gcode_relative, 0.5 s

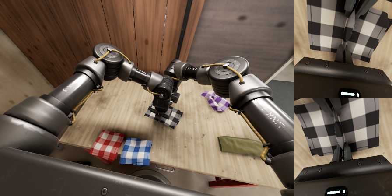R 573 -35 839, -17 4 -98, 31 95 -1, 9. L 484 -5 840, 15 -5 -99, -31 -95 0, 4. Base. Camera 126 14 1448, 63 12 -77, 18 -98 0

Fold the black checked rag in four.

T1 G91 G1 X0.1 Y1.1 Z0.2 A0.0 B0.0 C0.0 S7.5
T2 G91 G1 X0.0 Y0.0 Z0.0 A0.0 B0.0 C0.0 S0.0
